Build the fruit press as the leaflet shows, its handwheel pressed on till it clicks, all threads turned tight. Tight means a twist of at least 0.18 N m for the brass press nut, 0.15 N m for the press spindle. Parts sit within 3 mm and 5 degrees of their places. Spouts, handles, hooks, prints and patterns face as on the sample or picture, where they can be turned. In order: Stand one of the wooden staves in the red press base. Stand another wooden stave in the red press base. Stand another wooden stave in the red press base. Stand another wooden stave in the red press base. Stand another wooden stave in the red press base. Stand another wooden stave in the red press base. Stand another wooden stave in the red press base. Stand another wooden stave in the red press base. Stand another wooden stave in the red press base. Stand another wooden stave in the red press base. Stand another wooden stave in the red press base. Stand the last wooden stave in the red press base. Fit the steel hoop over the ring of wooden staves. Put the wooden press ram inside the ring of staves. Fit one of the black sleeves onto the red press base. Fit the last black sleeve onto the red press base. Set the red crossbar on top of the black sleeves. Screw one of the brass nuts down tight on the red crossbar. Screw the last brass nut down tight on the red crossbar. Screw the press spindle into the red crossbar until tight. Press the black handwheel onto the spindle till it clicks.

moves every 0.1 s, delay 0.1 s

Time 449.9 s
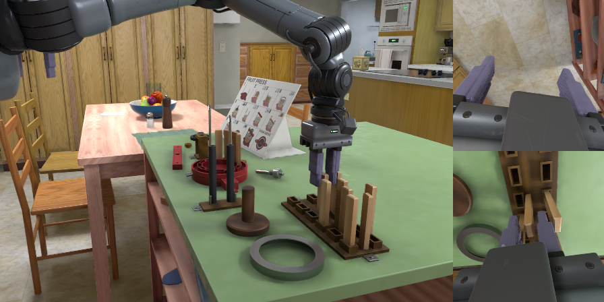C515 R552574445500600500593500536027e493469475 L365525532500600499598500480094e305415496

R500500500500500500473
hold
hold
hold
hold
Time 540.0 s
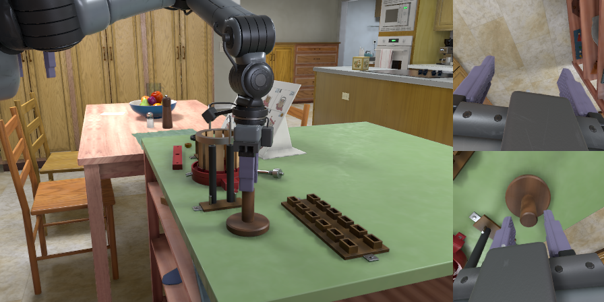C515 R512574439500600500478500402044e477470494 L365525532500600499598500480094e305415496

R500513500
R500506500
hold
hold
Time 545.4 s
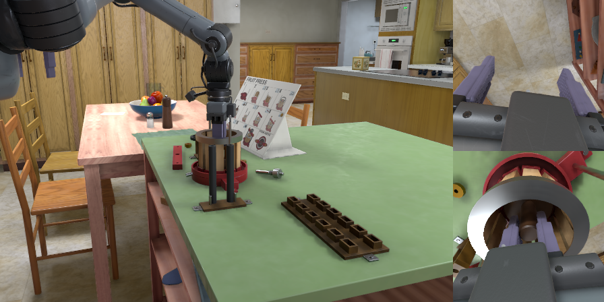C515 R495574521500600500478500402025e433463511 L364525532500600499598500480094e305415496

hold
R500500500500500500513
hold
hold
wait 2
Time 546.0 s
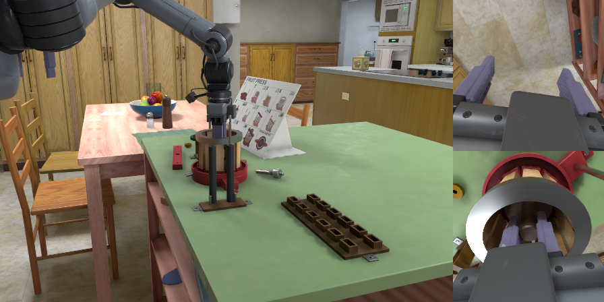C515 R495575521500600500478500402031e434463511 L365525532500600499598500480094e305415496

hold
R500496500
R500489500
R500478500
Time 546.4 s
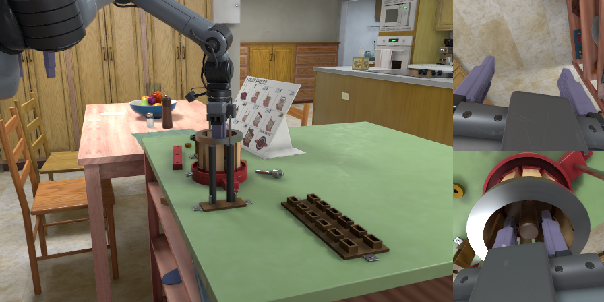C515 R495573521500600500478500402038e433463511 L364525532500600499598500480094e305415496

R500465500
R498459494500500500497
R494462482e487474489
R491471468e487477489
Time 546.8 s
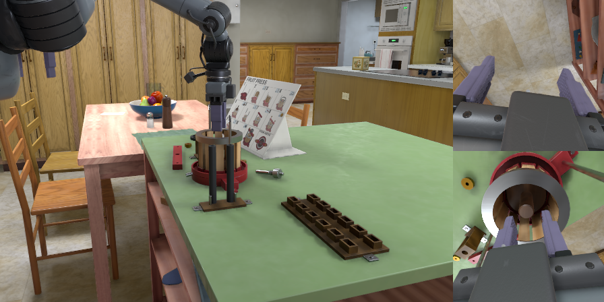C515 R495558519501600500478501402038e430455509 L365525532500600499598500480094e305415496

R491480457e488483491
R494487450
R499492448
R506496448499500501500
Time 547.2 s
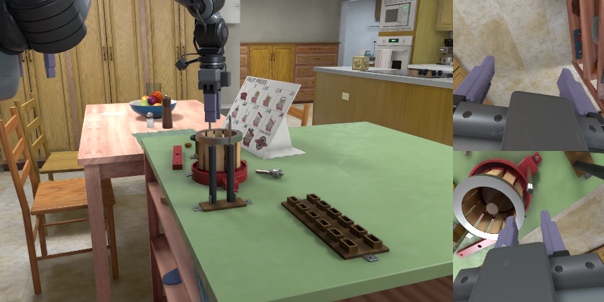C515 R492550499501600501478501402035e424447505 L364525532500600499598500480094e305415496

R513498448e526495495
R519502452
R523507457
R520511468
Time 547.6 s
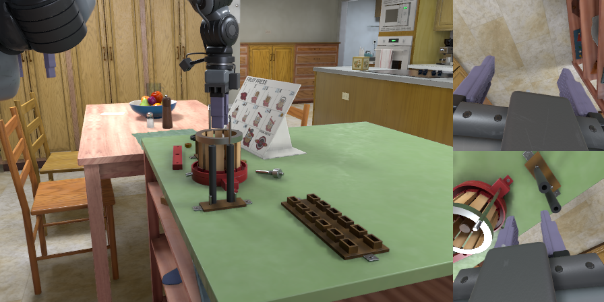C515 R498550478500600500478500402035e434445503 L365525532500600499598500480094e305415496

R512513483
R505511493
hold
hold
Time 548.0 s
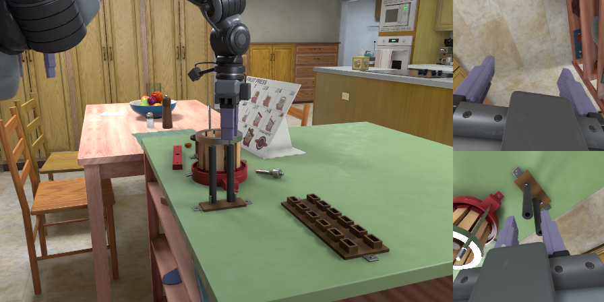C515 R502555470500600500478500402035e445449502 L364525532500600499598500480094e305415496

R500500501
hold
R500503500
R500507500
R500514500
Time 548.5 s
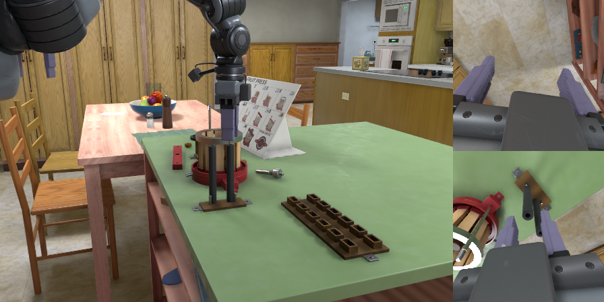C515 R503555471500600500478500402035e445450503 L365525532500600499598500480094e305415496

R500521500
R500522500e511511502
R500517500
R501510500
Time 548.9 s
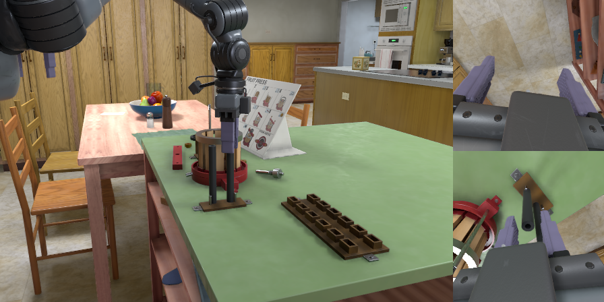C515 R502563471500600499478499402035e449454504 L364524532500600499598500480094e305415496

hold
hold
R500499501501500500465
hold
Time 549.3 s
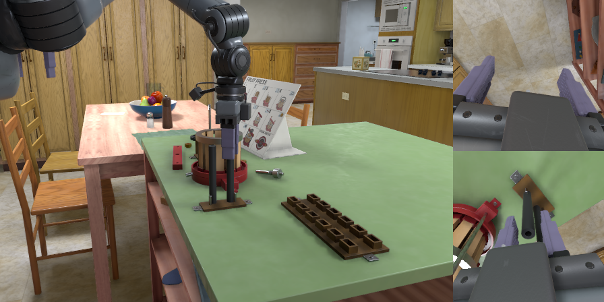C515 R503566471500600499478499402035e450455504 L364525532500600499598500480094e305414496

R500500500500500500500
hold
hold
hold
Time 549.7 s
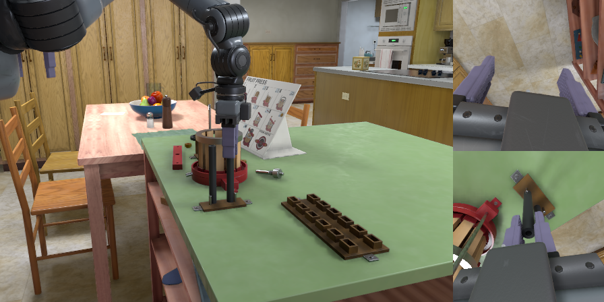C515 R503566471500600500478500402016e450455504 L364525532500600499598500480094e305414496

R500499500
R500493500
R499485501
R496472506
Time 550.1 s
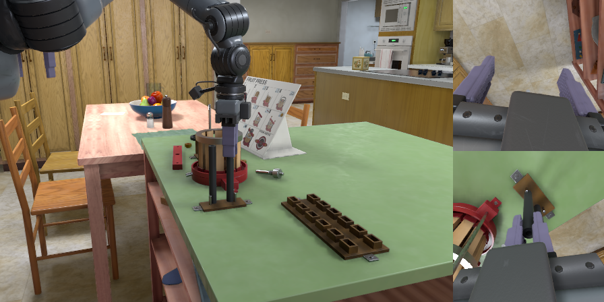C515 R503565471500600500478500402015e450455504 L364525532500600499598500480094e305415496

R493461512
R489458521
R485461529e461477493
R484464535e460480492
